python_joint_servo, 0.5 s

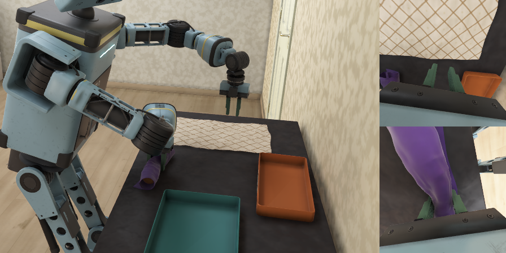R joints 79 6 -102 103 62 -82 21, 293 44 15, -1 0 -100, -99 17 1, 39. L joints 104 41 -99 80 91 -80 -60, 554 282 162, 0 0 -100, 99 -16 0, 28. Torso joints 487. Base. Camera 536 -1443 827, -8 92 -39, 99 11 5
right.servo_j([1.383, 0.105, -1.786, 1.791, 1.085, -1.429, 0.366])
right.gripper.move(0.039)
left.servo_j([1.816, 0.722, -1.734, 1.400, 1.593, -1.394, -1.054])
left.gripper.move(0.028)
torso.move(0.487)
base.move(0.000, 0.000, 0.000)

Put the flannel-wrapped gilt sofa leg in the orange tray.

right.servo_j([1.420, 0.118, -1.747, 1.840, 1.127, -1.472, 0.378])
right.gripper.move(0.029)
